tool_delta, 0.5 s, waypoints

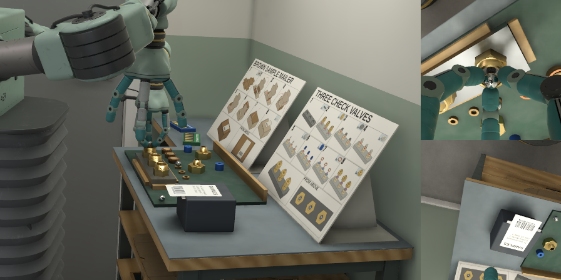R -104 316 1316, 0 100 0, 0 0 100, 142, tips 0 -82 147, 71 41 147, -71 41 147. L -129 495 1858, 0 100 0, -25 0 97, 15, tips 0 16 147, 13 -8 147, -12 -7 147. Base. Camera 572, 2 25 97, 100 -7 0

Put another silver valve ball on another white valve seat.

R500500500500500500500 L485494484500500535512t500505500i505497500m493496500 B500500500
